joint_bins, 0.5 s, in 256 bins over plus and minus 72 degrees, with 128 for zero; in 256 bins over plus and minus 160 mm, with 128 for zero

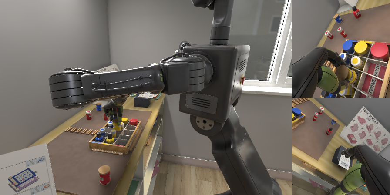R joints 53 84 -41 127 -97 68 -160, 402 -302 1050, -1 -1 -100, 92 40 -1, 96, tips 15 -12 123, 21 106 124, 4 106 125, -13 107 122, -28 104 102. L joints 85 55 -106 129 38 -61 74, 423 153 906, 0 0 -100, -96 27 0, 30, tips 15 -23 124, 24 -68 126, 6 -68 125, -10 -43 56, -22 -42 51. Torso joints 441. Base. Camera -159 684 1301, 56 -76 -33, -80 -60 0

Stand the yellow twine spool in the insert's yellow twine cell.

128 128 128 128 128 128 128 255 128 128 128 128 128 128 128 128 128 128 128 128 128 128 128 120 126 126 126 114 129 134 40 128 128 128 128 128 128 128 128 128 128 128 128 128 128 128 128 128 128 128
